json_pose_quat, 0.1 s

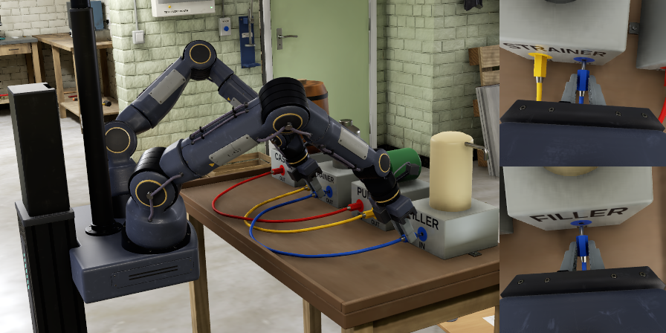R 634 -326 48, 48 2 -88, 4 -100 0, 18. L 622 97 48, 48 2 -88, 4 -100 0, 18. Base. Camera -349 -1688 681, 38 89 -26, 91 -40 -5
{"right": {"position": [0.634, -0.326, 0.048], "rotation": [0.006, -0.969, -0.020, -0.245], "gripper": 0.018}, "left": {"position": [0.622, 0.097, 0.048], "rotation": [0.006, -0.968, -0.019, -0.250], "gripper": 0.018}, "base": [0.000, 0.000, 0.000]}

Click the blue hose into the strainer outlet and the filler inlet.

{"right": {"position": [0.639, -0.326, 0.049], "gripper": 0.000}, "left": {"position": [0.632, 0.097, 0.049], "gripper": 0.000}}
